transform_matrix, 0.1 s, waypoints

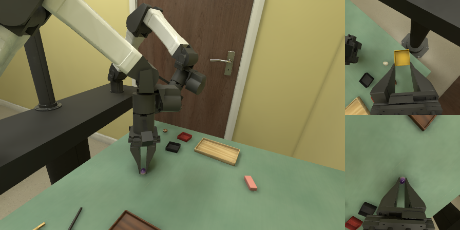R 425 -132 14, 5 -12 -99, -91 -42 1, 14. L 336 93 79, -36 -37 -85, -65 76 -6, 39. Camera 587 -454 334, -25 88 -41, 95 30 6
right matrix: 0.422 -0.905 0.051 0.425 -0.897 -0.425 -0.122 -0.132 0.132 0.006 -0.991 0.014; gripper: 0.014
left matrix: -0.668 -0.649 -0.364 0.336 -0.533 0.759 -0.373 0.093 0.518 -0.055 -0.853 0.079; gripper: 0.039

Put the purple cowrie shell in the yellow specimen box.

right matrix: 0.417 -0.907 0.059 0.422 -0.899 -0.422 -0.115 -0.122 0.129 -0.005 -0.992 0.034; gripper: 0.013
left matrix: -0.669 -0.651 -0.359 0.336 -0.535 0.757 -0.375 0.093 0.516 -0.058 -0.855 0.079; gripper: 0.035
